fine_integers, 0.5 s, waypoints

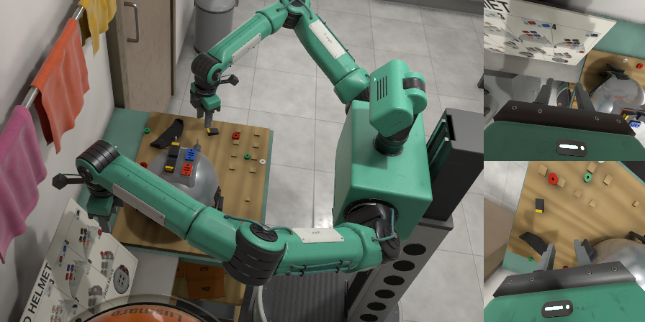R 574 -195 182, 0 1 -100, -66 76 1, 39. L 705 316 312, 0 0 -100, 4 -100 0, 45. Base. Camera 388 966 1350, 3 -66 -75, -98 -15 10
57384,-19503,18170,-10980,29428,113,3864,70472,31626,31233,31387,645,-72,4519,0,0,0

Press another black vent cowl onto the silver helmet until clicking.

55208,-30134,6242,-6709,30710,139,3864,70451,31589,31240,31389,645,-71,4519,4,-11,-2
